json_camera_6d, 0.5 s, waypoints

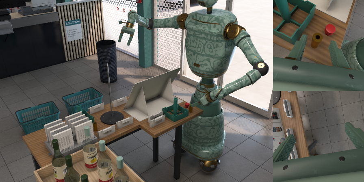R -98 -379 2131, -35 93 15, -61 -34 72, 110. L 396 86 1863, -60 35 72, 61 -39 69, 50. Base. Camera 1772, -3 -89 -46
{"right": {"position": [-0.098, -0.379, 2.131], "rotation": [-0.713, -0.158, -0.683, -0.609, -0.341, 0.716], "gripper": 0.110}, "left": {"position": [0.396, 0.086, 1.863], "rotation": [-0.517, -0.856, -0.018, 0.614, -0.386, 0.689], "gripper": 0.050}, "base": [0.000, 0.000, 0.000]}

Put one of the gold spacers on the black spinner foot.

{"right": {"position": [-0.098, -0.378, 2.131], "rotation": [-0.714, -0.157, -0.683, -0.609, -0.341, 0.716], "gripper": 0.110}, "left": {"position": [0.377, 0.115, 1.893], "rotation": [-0.517, -0.856, -0.018, 0.614, -0.386, 0.688], "gripper": 0.050}, "base": [0.000, 0.000, 0.000]}
